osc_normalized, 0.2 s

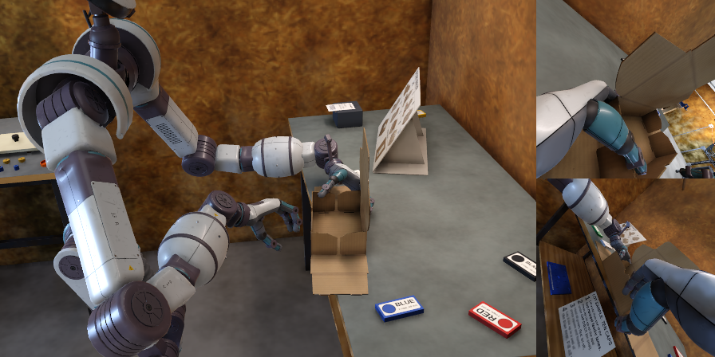R 466 -44 70, 49 5 -87, 60 71 37, 51, tips 21 22 153, 30 93 155, 6 95 154. L 656 144 58, -35 -91 -21, -93 31 22, 119, tips 27 14 150, 30 -130 153, 5 -130 154. Base. Camera 487 -1345 946, -4 88 -47, 100 0 -7

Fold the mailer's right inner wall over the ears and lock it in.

[-0.009, -0.142, 0.006, 0.143, 0.002, -0.173, 0.06, 0.000, 0.000, 0.000, 0.000, 0.000, 0.000, 0.000, 0.000, 0.000, 0.000, 0.000, 0.000, 0.000, 0.000, 0.000, -0.82, 0.000, 0.000, 0.000, 0.000, 0.000, 0.000, 0.000, 0.000, 0.000, 0.000, 0.000, 0.000]
